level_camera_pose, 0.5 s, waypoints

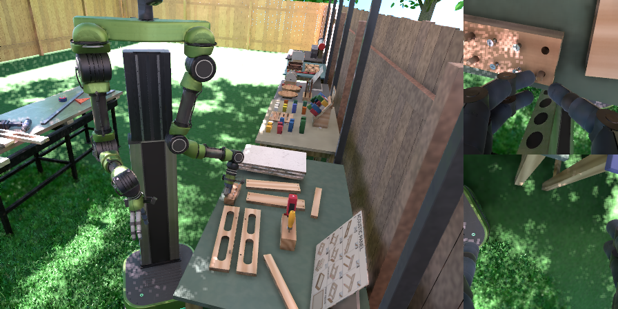R -322 878 993, 19 94 -29, 1 -29 -96, 126, tips 0 -75 146, 12 74 147, -12 74 147. L 31 1012 1476, -8 97 25, -23 22 -95, 13, tips 0 16 145, 12 -14 147, -12 -14 147. Base. Camera 1867, 3 46 89, 100 -6 0
R419720498519594471501471404126t500500500i500500500m500500500 L508753619492597525477522405013t500500500i500500500m500500500 B500500500

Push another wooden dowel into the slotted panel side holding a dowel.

L507758620494597525475523406013
